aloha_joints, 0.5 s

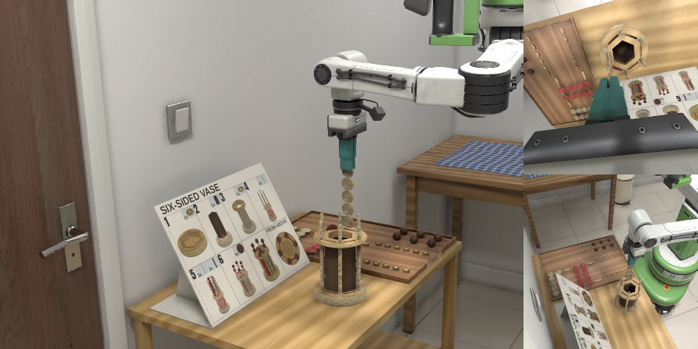R joints -98 84 89 110 -85 -93 -3, 631 280 323, 0 0 -100, 14 99 0, 3. Torso joints 547. Base. Camera 29 1780 774, 47 -84 -28, -88 -48 -3
[-1.717, 1.473, 1.548, 1.918, -1.486, -1.623, -0.053, 0.03, 0.547, 0.000, 0.000, 0.000]

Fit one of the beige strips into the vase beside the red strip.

[-1.711, 1.468, 1.550, 1.939, -1.481, -1.624, -0.080, 0.03, 0.547, 0.000, 0.000, 0.000]
